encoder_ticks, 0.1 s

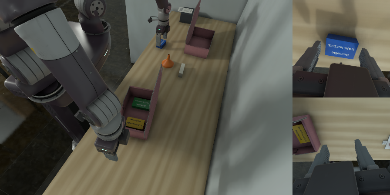R joints 22 5 35 114 0 27 -23, 336 -296 211, 0 0 -100, 2 -100 0, 59. L joints 54 46 42 63 0 29 -69, 319 544 41, 1 0 -100, -26 -97 -1, 88. Torso joints 759. Base. Camera 470 -451 714, -15 58 -80, 97 26 0
2293,2103,2442,3341,2053,2351,1789,59,2662,2571,2523,2763,2052,2378,1260,88,759,0,0,2048

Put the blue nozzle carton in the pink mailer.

2293,2104,2442,3341,2052,2350,1789,59,2661,2610,2521,2740,2052,2364,1256,85,759,0,0,2048
